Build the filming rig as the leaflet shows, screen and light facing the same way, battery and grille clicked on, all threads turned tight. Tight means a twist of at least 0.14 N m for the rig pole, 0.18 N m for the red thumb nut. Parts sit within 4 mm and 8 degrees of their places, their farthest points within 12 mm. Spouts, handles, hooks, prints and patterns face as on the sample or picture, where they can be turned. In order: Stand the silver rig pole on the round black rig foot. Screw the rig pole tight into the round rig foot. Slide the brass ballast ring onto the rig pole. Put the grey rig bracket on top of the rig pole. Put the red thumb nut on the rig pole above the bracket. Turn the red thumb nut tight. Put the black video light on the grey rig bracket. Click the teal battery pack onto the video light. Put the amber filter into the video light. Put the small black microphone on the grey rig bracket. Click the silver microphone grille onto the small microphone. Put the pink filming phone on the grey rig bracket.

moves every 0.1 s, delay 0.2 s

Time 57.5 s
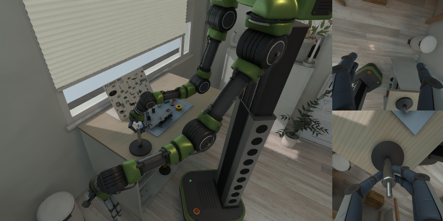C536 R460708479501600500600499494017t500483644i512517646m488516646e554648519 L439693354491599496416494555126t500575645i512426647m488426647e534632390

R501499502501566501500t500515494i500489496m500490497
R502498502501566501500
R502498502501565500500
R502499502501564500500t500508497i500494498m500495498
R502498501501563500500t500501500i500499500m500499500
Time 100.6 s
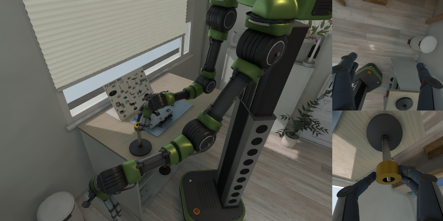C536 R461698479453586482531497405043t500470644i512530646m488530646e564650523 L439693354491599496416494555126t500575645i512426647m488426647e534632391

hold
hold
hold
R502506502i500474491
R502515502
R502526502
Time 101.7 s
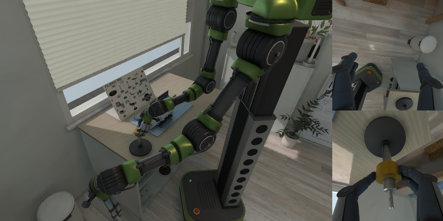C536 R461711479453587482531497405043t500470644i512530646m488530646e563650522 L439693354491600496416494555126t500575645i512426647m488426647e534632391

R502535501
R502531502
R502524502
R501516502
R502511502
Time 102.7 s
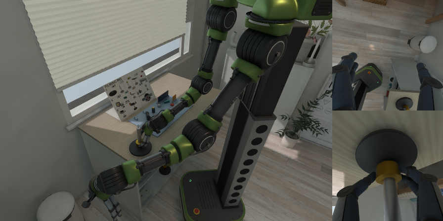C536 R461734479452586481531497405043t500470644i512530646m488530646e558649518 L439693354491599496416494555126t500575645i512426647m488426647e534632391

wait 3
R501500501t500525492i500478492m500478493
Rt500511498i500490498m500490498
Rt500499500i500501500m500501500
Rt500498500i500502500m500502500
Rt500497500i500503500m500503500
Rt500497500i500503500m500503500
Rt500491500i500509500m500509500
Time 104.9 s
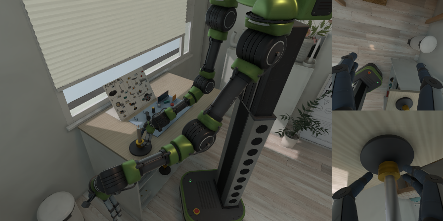C536 R465730481453586481531497405066t500458646i512541646m488541647e562650521 L439693354491600496416494555126t500575645i512426647m488426647e534632391

R524487531503493496500t500487500i500513500m500513500
R521495542505489494500t500484500i500516500m500516500
R519502553506486493500
R520504558507485492500
R521505561508484491500
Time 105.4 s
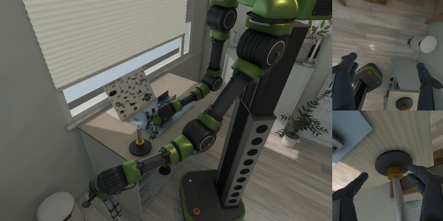C536 R476724493459589481540499408092t500445646i512554647m488554647e576651531 L439693354491600496416494555126t500575645i512426647m488426647e533632390

R522505561508483491500t500499500
R522505561508483491500m500501500
R521505561508483491500
R520505559508484492500
R519505556508485492500
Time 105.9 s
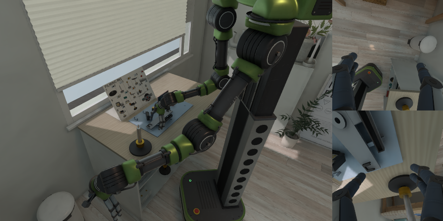C536 R486726520477596483562501421099t500441646i512557646m488557647e590649533 L439693354491599496416494555126t500575645i512426647m488426647e533632390

R517504549507487493500
R515503541506489494500
R511503531505491496500
R508502522504494497500
R505501512503496498500
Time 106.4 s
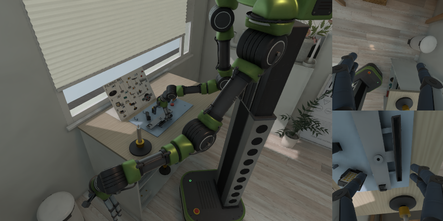C536 R494728543491599490577500437099t500441646i512557646m488558647e595648526 L439693354491599496416494555126t500575645i512426647m488426647e533632390

hold
hold
hold
hold
hold
hold
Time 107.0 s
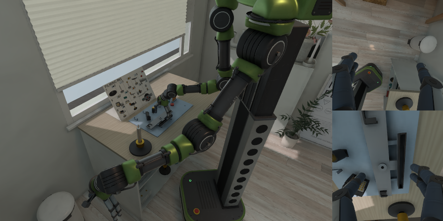C536 R495729546494599492580500439099t500441646i512557646m488558647e595648526 L439693354491599496416494555126t500575645i512426647m488426647e533632390

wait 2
R501507500
R501515500499501501500
R501521500
R501522501
R501521501500500500500
R501518501
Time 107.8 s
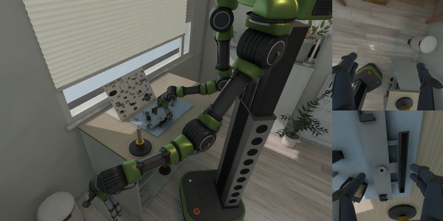C536 R495734546493599491579500439099t500441646i512557646m488558647e594649526 L439693354491599496416494555126t500575645i512426647m488426647e533632390

R501511500
hold
hold
Rt500504500i500495500m500496500
Ri500494500m500495500
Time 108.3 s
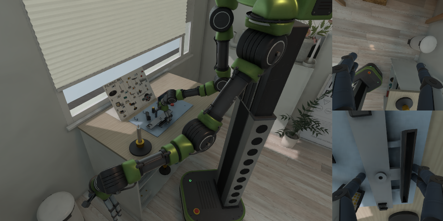C536 R495740546493599491579500439099t500441646i512557646m488558647e591649526 L439693354491599496416494555126t500575645i512426647m488426647e533632390

Rt500504500i500494500m500495500
Rt500504500i500494500m500495500
Rt500504500i500494500m500495500
Rt500504500i500494500m500495500
Rt500499500i500499500m500495500
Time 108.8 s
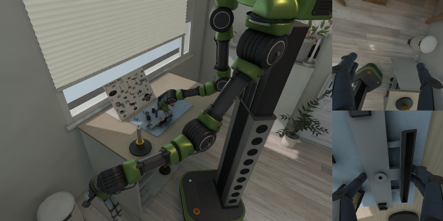C536 R496740546493599491579500439087t500446646i512550646m488552647e591649526 L439693354491599496416494555126t500575645i512426647m488426647e533632390

Rt500501500i500498500m500499500
Rt500514500i500489500m500491500
Rt500529497i500479499m500481499
Rt500537494i500472497m500473497
hold
Rt500536494i500469496m500471496
hold
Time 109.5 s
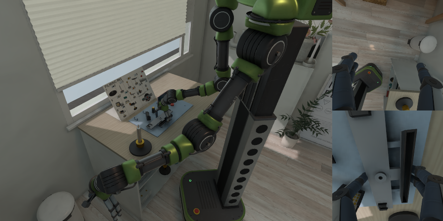C536 R496740546493599491579500439081t500450645i512548646m488549646e591649526 L439693354491599496416494555126t500575645i512426647m488426647e533632390

hold
R501491501
R500482501
R500473500
R499466498499501501500
R497461495496504501500
R493457492493507502500
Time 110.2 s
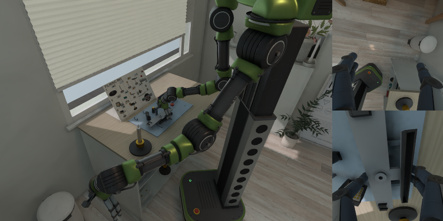C536 R495734546493599491579500439081t500450645i512548646m488548646e593649526 L439693354491599496416494555126t500575645i512426647m488426647e533632390

R488452488490510503500
R485446485488512504500
R483441483486514504500
R482440482485515504500
R481442482484516504500
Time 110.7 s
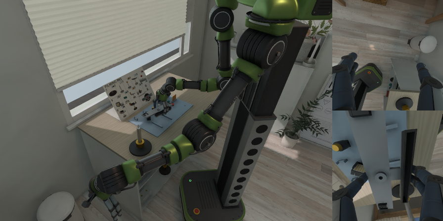C536 R490710540486597478569494428081t500450645i512548646m488548646e595648526 L439693354491600496416494555126t500575645i512426647m488426647e533632390

R481445483484516504500
R481451483484516504500
R481458484484516504500
R481467485484517504500
R482474486484517503500
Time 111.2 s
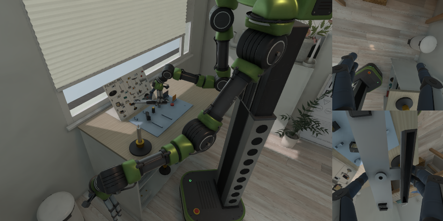C536 R481687532472588461550479416081t500450645i512548646m488548646e590649527 L439693354491599496416494555126t500575645i512426647m488426647e533632390

R481481487484517503500
R481487488484516502500
R481493489485517502500
R481497489485517502500
R482499489484517502500
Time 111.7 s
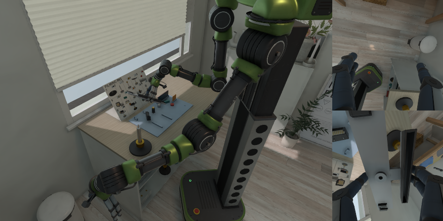C536 R472679526458577451531462413081t500450645i512548646m488548646e586650528 L439693354491599496416494555126t500575645i512426647m488426647e533632390

R481500490484517502500
R482500490484517502500
R482500490485517501500
R483500491485517501500
R483500492485517501500
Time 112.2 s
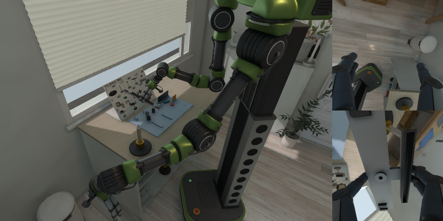C536 R463679521442562448510442419081t500450645i512548646m488548646e582650529 L439693354491599496416494555126t500575645i512426647m488426647e534632390

R484500494485517500500
R484500495485517500500
R485499495485518499500
R486500495485518499500
R487499497485518498500
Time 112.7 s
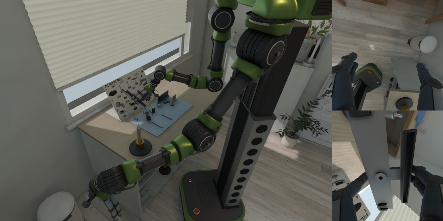C536 R454679518428550452491425435081t500450645i512548646m488548646e579651529 L439693354491599496416494555126t500575645i512426647m488426647e534632390

R487500498485517498500
R487499498485517498500
R487499498485517497500
R488499499485517497500
R488499499485517497500
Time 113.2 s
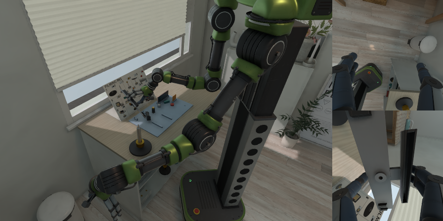C536 R448679517417542462474413459081t500450645i512548646m488548646e576651529 L439693354491599496416494555126t500575645i512426647m488426647e534632390

R489500499485517497500
R489499498485518497500
R491499498486518496500
R492499497486517495500
R493499498486517495500
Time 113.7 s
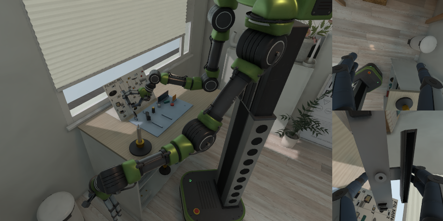C536 R442679516411538476463408489081t500450645i512548646m488548646e572651529 L439693354491599496416494555126t500575645i512426647m488426647e534632390

R494498497486517494500
R495498497486517494500
R496498497486517493500
R498499497486517493500
R499498497487517493500
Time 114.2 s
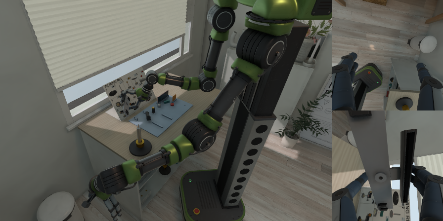C536 R438679515410543493456413523081t500450645i512548646m488548646e567650529 L439693354491599496416494555126t500575645i512426647m488426647e534632391

R500498496487517492500
R500498497487517492500
R500498496487517492500
R500497496487517492500
R502498495487517491500
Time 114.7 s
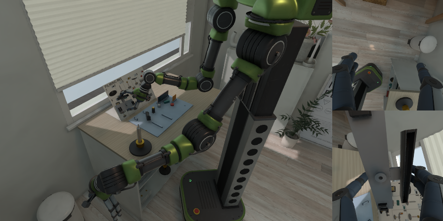C536 R437679514415552505456424549081t500450645i512548646m488548646e563650528 L439693354491599496416494555126t500575645i512426647m488426647e534632391

R503498494487517491500
R504498493488517490500
R505498492488517490500
R507498490488516489500
R508497489488516489500
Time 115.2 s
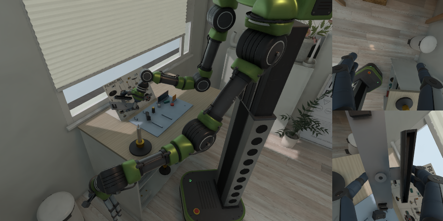C536 R438679511426565515463442573081t500450645i512548646m488548646e558649527 L439693354491599496416494555126t500575645i512426647m488426647e534632391

R509497489489516488500
R510498488489516488500
R511498487489516487500
R512498486489516487500
R513498486489516487500
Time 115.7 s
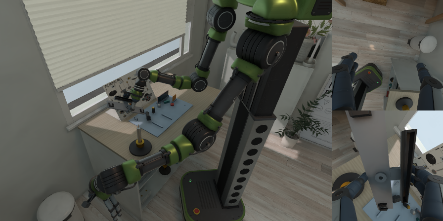C536 R442679506443580518476462589081t500450645i512548646m488548646e553648526 L439693354491599496416494555126t500575645i512426647m488426647e534632391

R513500485490516487500
R514503485490515486500
R514505484490515486500
R515506483490515485500
R516508483491515485500
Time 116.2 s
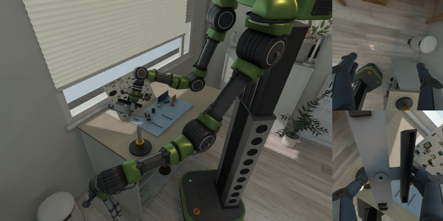C536 R448680498467593515495483598081t500450645i512548646m488548646e548647524 L439693354491599496416494555126t500575645i512426647m488426647e534632391

R517510482491515485500
R517512482492515485500
R517514481492514484500
R517514482493513485500
R515513483493511487500
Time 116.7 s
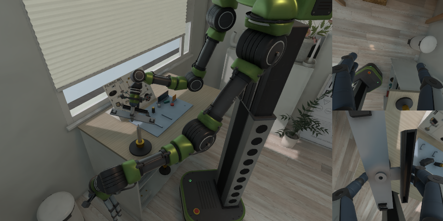C536 R454685490490599507513494599081t500450645i512548646m488548646e546646523 L439693354491599496416494555126t500575645i512426647m488426647e534632391

R513511487494509489500
R509507492496506493500
hold
hold
hold
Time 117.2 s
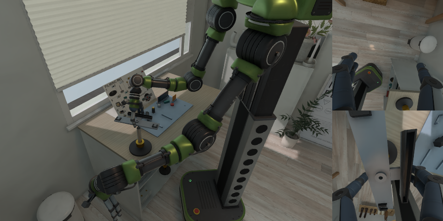C536 R460690483508600498527500596081t500450645i512548646m488548646e544646522 L439693354491600496416494555126t500575645i512426647m488426647e534632391

hold
hold
hold
R501498502
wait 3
R503501499499501498500
R504502497499503497500
hold
R502500499
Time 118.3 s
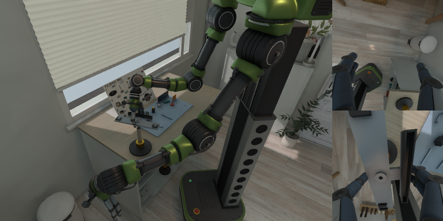C536 R460690483509600498528500596081t500450645i512548646m488548646e544646522 L439693354491599496416494555126t500575645i512426647m488426647e534632391

hold
hold
R502500501
R503502501500500501500
R503504502
R502505502
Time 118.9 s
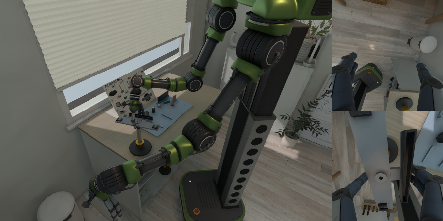C536 R461691482511599497530500595081t500450645i512548646m488548646e545646522 L439693354491599496416494555126t500575645i512426647m488426647e534632391

R501505501
R501506501
R501506501
R502506501
R501505501
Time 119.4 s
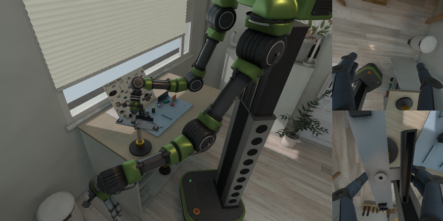C536 R461694482510599497530500595081t500450645i512548646m488548646e545646522 L439693354491599496416494555126t500575645i512426647m488426647e534632391

R501505501
R501505501
R501505501
R501505501
R501505501
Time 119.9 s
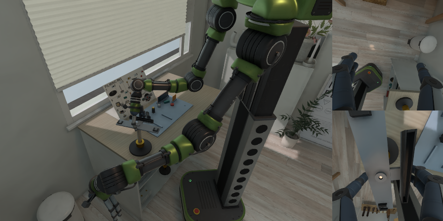C536 R461697482510599497530500595081t500450645i512548646m488548646e545646522 L439693354491599496416494555126t500575645i512426647m488426647e534632391

R501505501
R501505501
R501505501
R501505501
R501504501
